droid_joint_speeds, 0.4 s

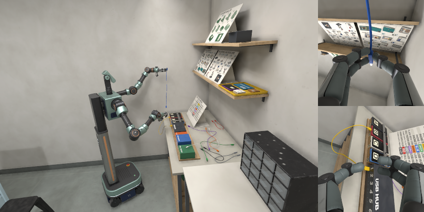R joints 1 46 120 62 -55 27, 557 -267 994, 70 46 -54, 70 -29 65, 24, tips 0 -21 129, 12 20 131, -12 20 131. L joints 88 -10 53 42 -59 -116, 778 -22 1489, 71 -70 0, 70 71 0, 3, tips 0 10 145, 12 -10 146, -12 -10 147. Torso joints 701. Base. Camera -335 -1764 1800, 46 82 -35, 86 -51 -8

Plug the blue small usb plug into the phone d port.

[0.00, 0.00, 0.00, 0.00, 0.00, 0.00, 0.81, 0.000, 0.000, 0.000, 0.000, 0.000, 0.000, 0.000, 0.000, 0.000, 0.00, 0.00, 0.00, 0.00, 0.00, 0.00, 1.00, 0.000, 0.000, 0.000, 0.000, 0.000, 0.000, 0.000, 0.000, 0.000, 0.000, 0.000, 0.000, 0.000]
